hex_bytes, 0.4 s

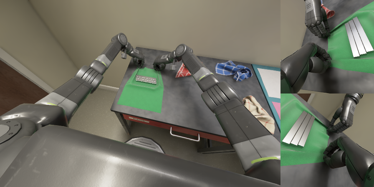R 127 555 534, -2 99 12, -90 -7 44, 0, tips 16 43 122, 20 58 125, 4 59 125, -13 53 122, -28 55 109. L -12 554 568, 2 100 0, -99 2 -11, 0, tips 17 -48 121, 23 -58 126, 5 -47 121, -13 -49 122, -28 -52 110. Base. Head 14 58. Camera 1410, 0 86 52, 100 0 0

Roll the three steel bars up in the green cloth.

81A7F573A808785831FF180080080080080080080080080080080080080080080083382674A833790803FFF800800800800800800800800800800800800800800800800800800800800
